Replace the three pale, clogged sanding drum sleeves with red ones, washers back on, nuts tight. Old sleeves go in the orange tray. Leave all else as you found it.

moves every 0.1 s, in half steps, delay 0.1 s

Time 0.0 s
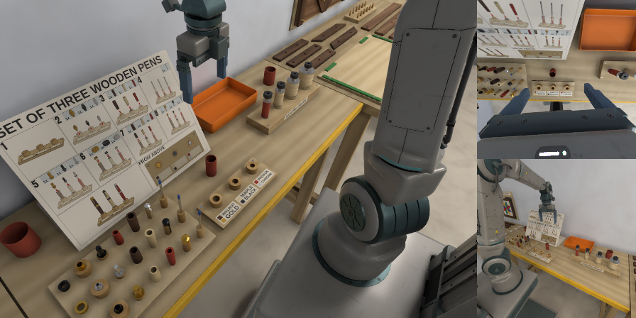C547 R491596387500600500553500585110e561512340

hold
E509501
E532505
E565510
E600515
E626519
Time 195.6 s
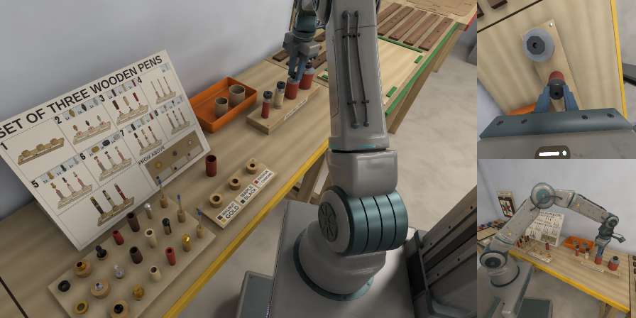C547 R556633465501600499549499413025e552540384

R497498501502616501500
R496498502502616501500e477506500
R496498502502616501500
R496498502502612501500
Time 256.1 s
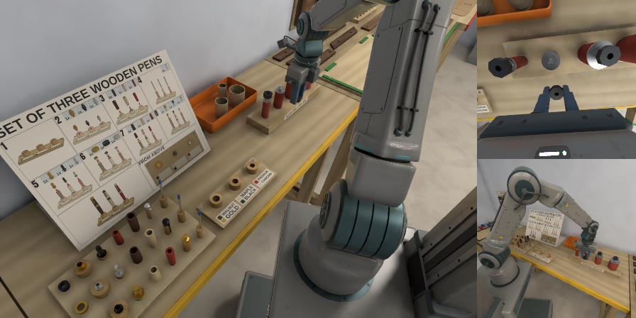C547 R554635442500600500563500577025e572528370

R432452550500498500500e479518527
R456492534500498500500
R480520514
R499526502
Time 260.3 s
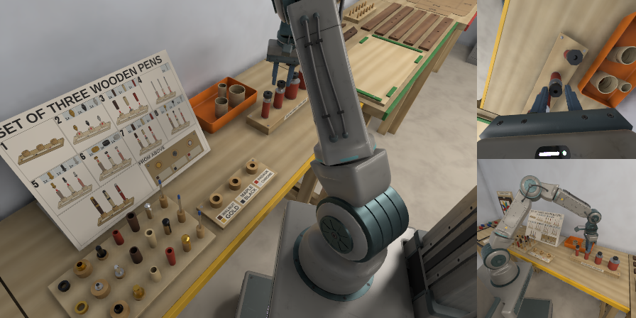C547 R543631450500600499400500510033e531535371

R500502500501440498500
R500500500501398498500
R500500500500378500500
R502500501500374500500
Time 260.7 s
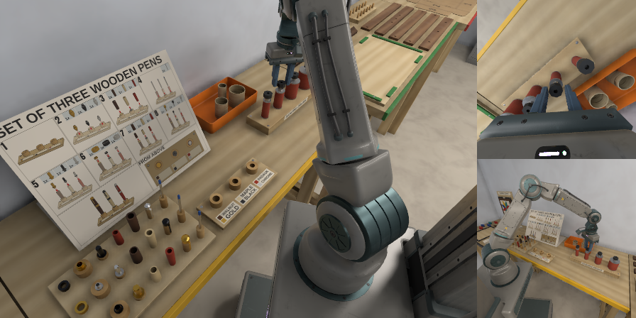C547 R543631450500600500408500461033e534534371

R502500501500374500500
R501500498500374500500
R499502497500374500500
R500502500500374500500
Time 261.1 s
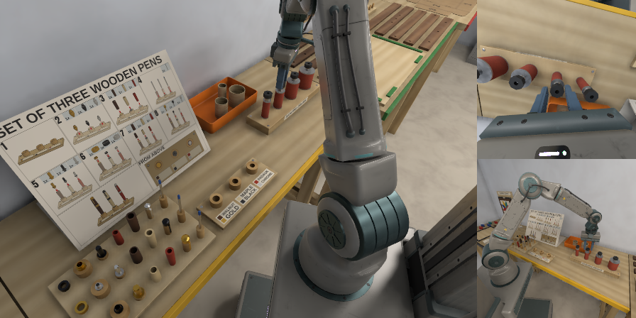C547 R543631450500600500473500404033e541532372

R500500500501374498500
R500500500501374498500e537494504
R498500499500374500500
R500500500500374500500
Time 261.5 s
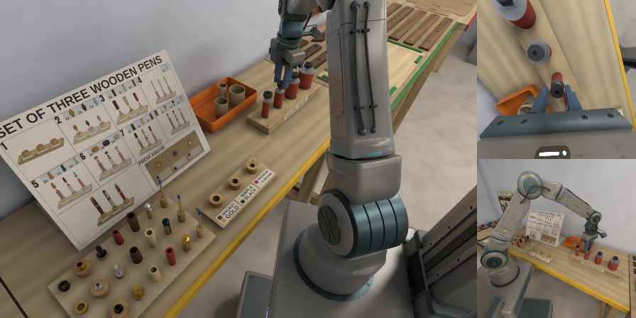C547 R543631450500600500559500419033e548530372

R500500500500374500500
R498502499499376497500
R500502500499376497500
R500502500500374500500
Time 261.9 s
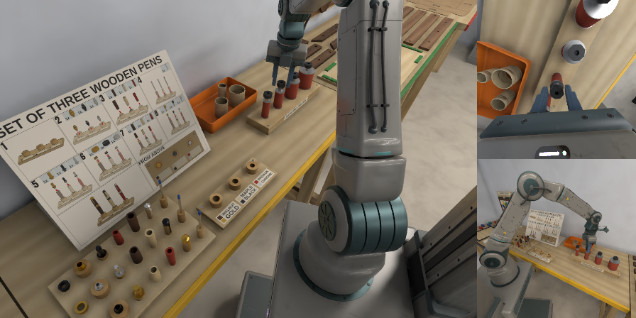C547 R543631450501600500600499495033e554530373

R500500500500374500500e539502505
R501500498500374500500
R500500500500374500500
R500502500498374499500
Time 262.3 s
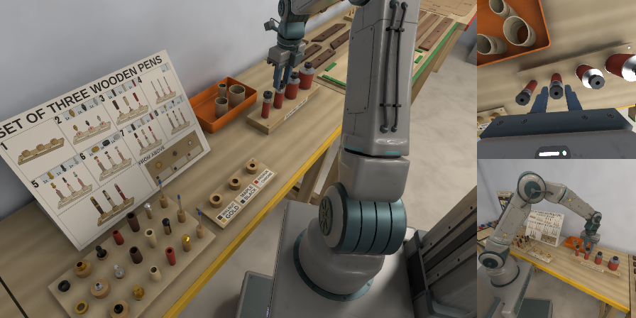C547 R543631450500600500566500575033e561530374

R500502500501374498500
R498502499501374498500
R501500498500376500500e540510508
R500500500498376499500
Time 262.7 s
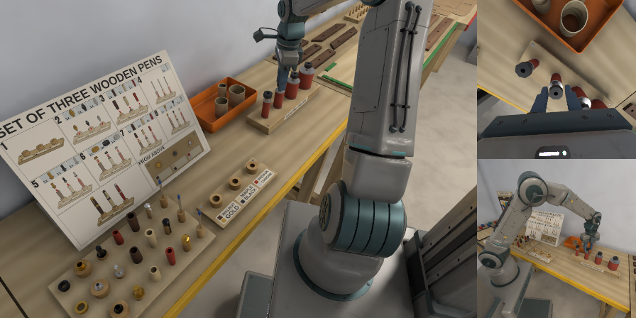C547 R543632450500600500482500598033e568532375

R502502501500374500500
R498502499500374500500
R501502498500374500500
R500500500500390500500
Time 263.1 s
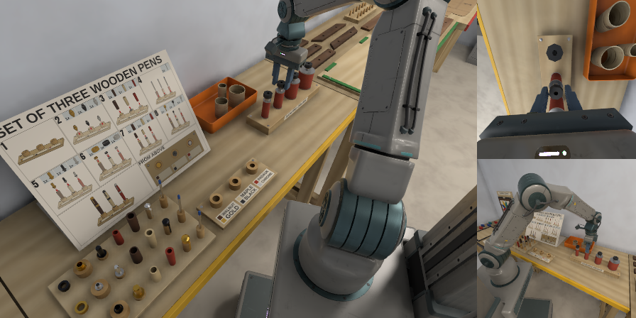C547 R543632450500600500412500548033e575534377

R500500500500434500500e525512505
R500500500500476500467
R500500500
hold
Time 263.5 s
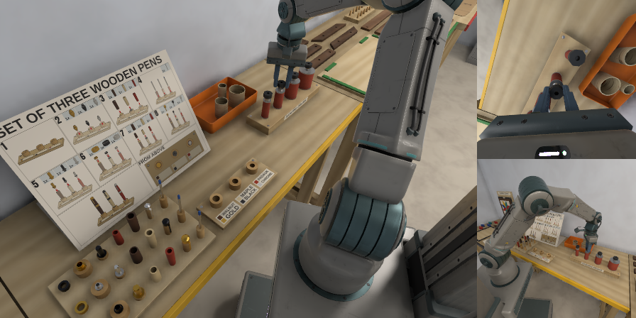C547 R543632450500600500400500508025e580537378

hold
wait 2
R498500499500550500500
R498500499500600500500
R497500501500624500500
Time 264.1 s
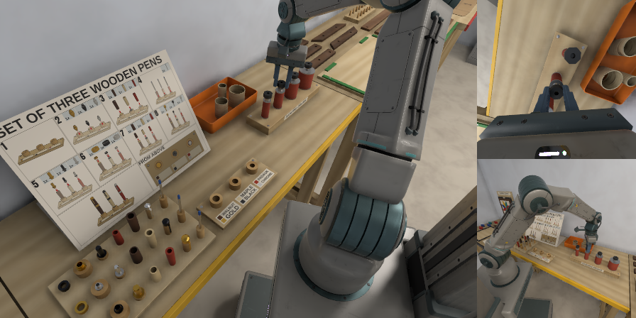C547 R543632450500600500405500531025e579536378

R497498501500626500500
R497498501502626501500
R497498501502626501500
R497498501502626501500e469490493
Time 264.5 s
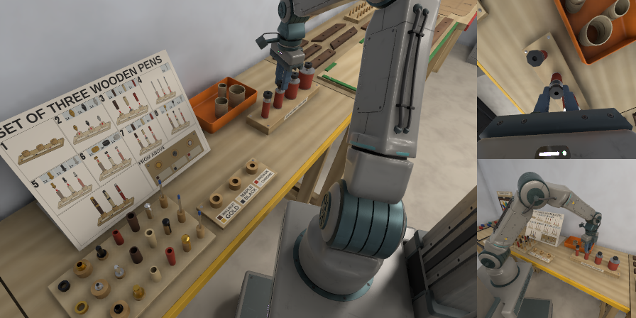C547 R543632450500600500465500594025e571533376

R497498501502626501500
R496498502502626501500
R496498502502626501500
R496498502502626501500
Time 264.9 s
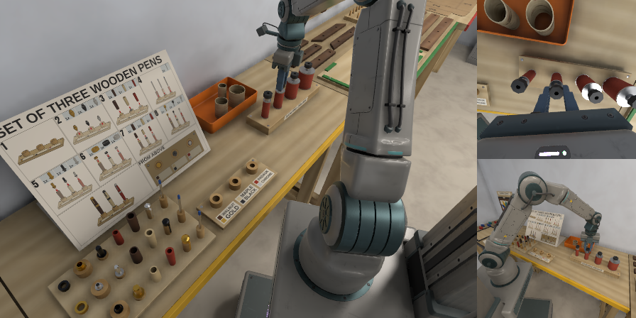C547 R543632449500600500551500586025e564531375

R498498503502626501500
R498498503502626501500
R498498503502626501500
R498498503502626501500e473498495
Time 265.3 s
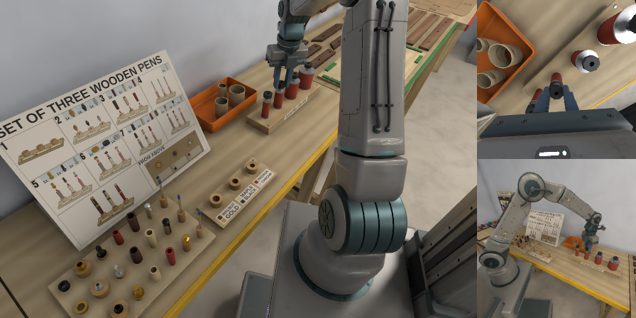C547 R543632449500600499599500513025e557530374

R498498503502626501500
R500496504502626501500
R500496504502626501500
R500496504502626501500
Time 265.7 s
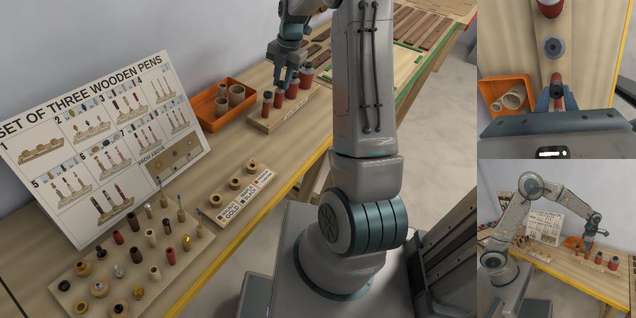C547 R543632449500600499572499431025e550530373

R498496503502626501500
R499496502502626501500
R499496502502626501500e472504497
R499496502502626501500
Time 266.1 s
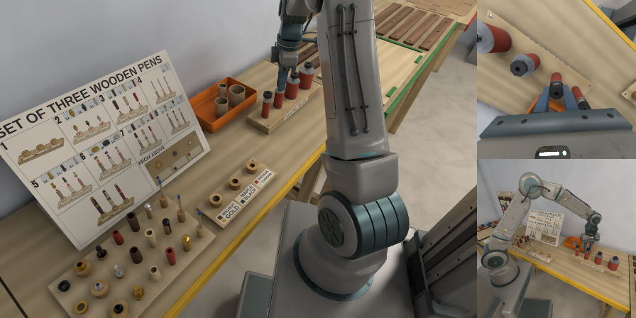C547 R543632449500600499491499400025e543531372

R499496502502626501500
R499496502502626501500
R499496502502626501500
R499496502502626501500
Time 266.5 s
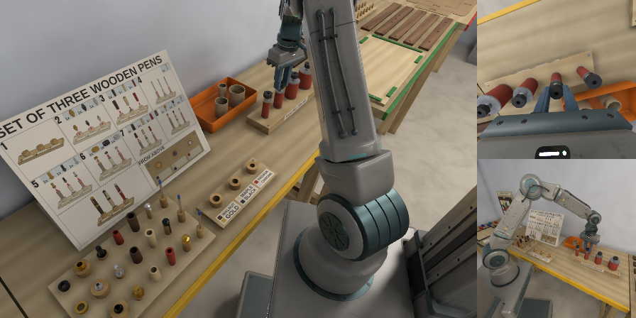C547 R543632449500600499417500445025e536533372

R497496501502616501500e454518498
R496496502502576501500
R496496502502530501510
R496496502502504501508
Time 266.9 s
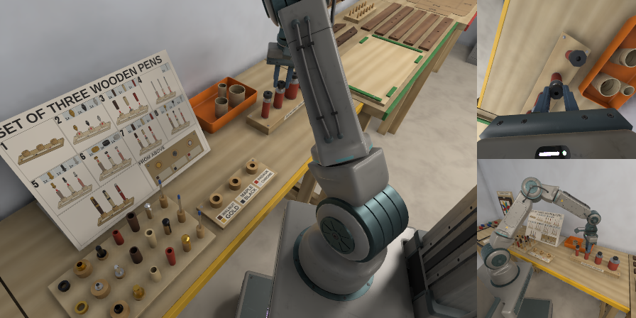C547 R543633450500600499400500509025e528536372

hold
hold
R501500498500492500500
R503500499500450500500
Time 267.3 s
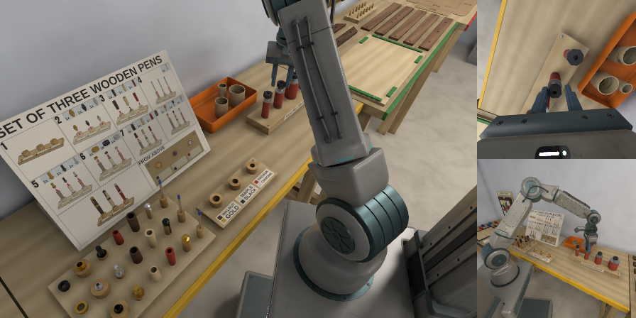C547 R543632450500600500400500508033e528536371

R503500499500406500500
R503500499500380500500
R501500498499374497500
R500500500501374498500
